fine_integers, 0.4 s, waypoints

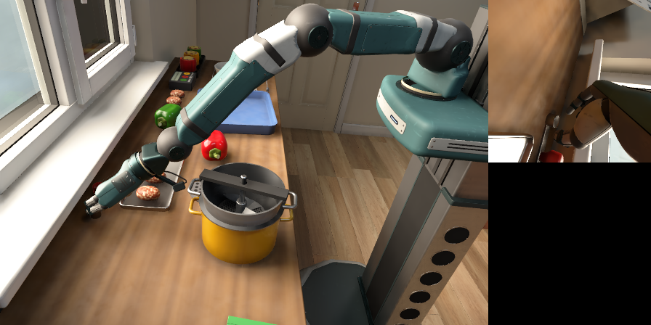R 807 239 45, 63 -33 -71, 46 89 0, 22, tips 15 21 124, 15 72 125, 7 44 75. Base. Camera 472 816 583, 1 -83 -56, -100 -7 7
80693,23871,4467,5614,22985,-2343,2189,1470,2121,12441,1528,7223,12509,656,4398,7468,0,0,0

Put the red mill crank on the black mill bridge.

81772,24012,2699,5748,23021,-2319,2176,1527,2318,12439,1528,7062,12507,654,4400,7480,-6,0,-7
